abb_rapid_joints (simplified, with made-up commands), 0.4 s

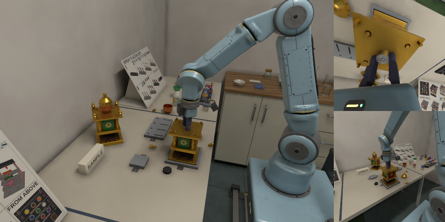R joints 20 14 24 122 -23 52 -35, 445 6 152, 1 -1 -100, -52 85 -2, 25. Torso joints 507. Base. Camera 347 725 590, 22 -86 -46, -96 -26 3
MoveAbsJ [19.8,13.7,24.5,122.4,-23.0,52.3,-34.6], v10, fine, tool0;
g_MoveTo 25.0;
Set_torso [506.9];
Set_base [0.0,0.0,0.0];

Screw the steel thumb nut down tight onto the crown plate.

MoveAbsJ [11.3,14.4,14.9,120.3,-20.9,54.0,10.3], v100, fine, tool0;
g_MoveTo 15.4;
Set_base [0.0,0.2,0.0];
